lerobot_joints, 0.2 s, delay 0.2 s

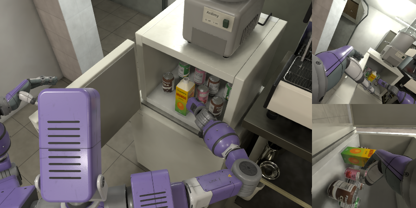R joints 49 76 -38 96 34 -24 -20, 579 -483 137, 57 -59 -57, 71 70 0, 13, tips 15 28 124, 15 67 125, 6 44 64, -10 41 57. L joints 73 26 7 122 80 -88 67, 453 107 474, -4 -94 -35, -98 10 -16, 96, tips 15 12 123, 21 -106 124, 4 -106 125, -13 -107 122. Torso joints 453. Camera -210 -175 1155, 63 -7 -77, -15 -99 -3
{"right_j1.pos": 48.6, "right_j2.pos": 75.9, "right_j3.pos": -37.6, "right_j4.pos": 95.8, "right_j5.pos": 34.4, "right_j6.pos": -23.8, "right_j7.pos": -20.1, "right_grip.pos": 13, "right_thumb_x.pos": 14.7, "right_thumb_y.pos": 28.0, "right_thumb_z.pos": 124.0, "right_index_x.pos": 15.2, "right_index_y.pos": 67.0, "right_index_z.pos": 125.3, "right_middle_x.pos": 6.3, "right_middle_y.pos": 44.0, "right_middle_z.pos": 64.0, "right_ring_x.pos": -10.0, "right_ring_y.pos": 41.4, "right_ring_z.pos": 57.2, "left_j1.pos": 72.6, "left_j2.pos": 25.8, "left_j3.pos": 6.9, "left_j4.pos": 121.6, "left_j5.pos": 80.1, "left_j6.pos": -88.5, "left_j7.pos": 66.6, "left_grip.pos": 100, "left_thumb_x.pos": 15.0, "left_thumb_y.pos": 12.0, "left_thumb_z.pos": 123.1, "left_index_x.pos": 21.1, "left_index_y.pos": -105.6, "left_index_z.pos": 124.2, "left_middle_x.pos": 4.0, "left_middle_y.pos": -106.2, "left_middle_z.pos": 125.3, "left_ring_x.pos": -12.6, "left_ring_y.pos": -106.9, "left_ring_z.pos": 121.5, "t1.pos": 452.7}

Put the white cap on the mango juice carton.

{"right_j1.pos": 59.7, "right_j2.pos": 78.6, "right_j3.pos": -36.9, "right_j4.pos": 100.4, "right_j5.pos": 47.2, "right_j6.pos": -35.4, "right_j7.pos": -28.6, "right_grip.pos": 0, "right_thumb_x.pos": 15.8, "right_thumb_y.pos": 40.9, "right_thumb_z.pos": 120.6, "right_index_x.pos": 17.1, "right_index_y.pos": 53.4, "right_index_z.pos": 121.6, "right_middle_x.pos": 6.3, "right_middle_y.pos": 44.4, "right_middle_z.pos": 63.3, "right_ring_x.pos": -10.0, "right_ring_y.pos": 42.7, "right_ring_z.pos": 56.1, "left_j1.pos": 72.6, "left_j2.pos": 25.8, "left_j3.pos": 6.9, "left_j4.pos": 121.6, "left_j5.pos": 80.1, "left_j6.pos": -88.5, "left_j7.pos": 66.6, "left_grip.pos": 100, "left_thumb_x.pos": 15.0, "left_thumb_y.pos": 12.0, "left_thumb_z.pos": 123.1, "left_index_x.pos": 21.1, "left_index_y.pos": -105.6, "left_index_z.pos": 124.2, "left_middle_x.pos": 4.0, "left_middle_y.pos": -106.2, "left_middle_z.pos": 125.3, "left_ring_x.pos": -12.6, "left_ring_y.pos": -106.9, "left_ring_z.pos": 121.5, "t1.pos": 452.7}
